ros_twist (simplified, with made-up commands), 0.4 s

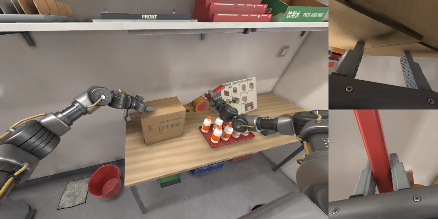R 693 -534 274, 99 -12 8, 0 -54 -84, 22. L 681 -102 259, 36 -71 -60, 89 45 0, 57. Base. Head -17 38. Camera 131 -27 661, 76 -23 -61, -30 -96 0

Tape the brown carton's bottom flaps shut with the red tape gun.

right_twist: {linear: {x: -0.002, y: 0.044, z: 0.018}, angular: {x: 0.00, y: 0.00, z: 0.00}}
right_gripper: {position: 0.000}
left_twist: {linear: {x: 0.000, y: -0.001, z: -0.002}, angular: {x: 0.00, y: 0.00, z: 0.00}}
left_gripper: {position: 0.057}
cmd_vel: {linear: {x: 0.000, y: 0.000}, angular: {z: 0.000}}
head: {pan: 0.00, tilt: 0.00}
